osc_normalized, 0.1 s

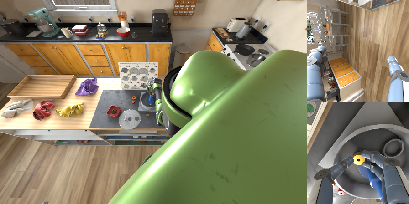R 492 -588 73, 0 1 -100, -99 16 0, 15, tips 0 -17 144, 12 15 146, -12 15 146. L 408 407 267, 71 41 -57, -49 -28 -82, 126, tips 0 75 145, 12 -74 147, -12 -74 147. Base. Head -54 56. Camera 74 -59 922, 33 -45 -83, -81 -59 0

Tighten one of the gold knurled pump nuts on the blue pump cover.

[-0.005, 0.000, 0.001, 0.000, 0.000, 0.000, 0.99, 0.000, 0.000, 0.000, 0.000, 0.000, 0.000, 0.000, 0.000, 0.000, 0.000, 0.000, 0.000, 0.000, 0.000, 0.000, -1.00, 0.000, 0.000, 0.000, 0.000, 0.000, 0.000, 0.000, 0.000, 0.000, 0.000, 0.000, 0.000, 0.000, 0.000]
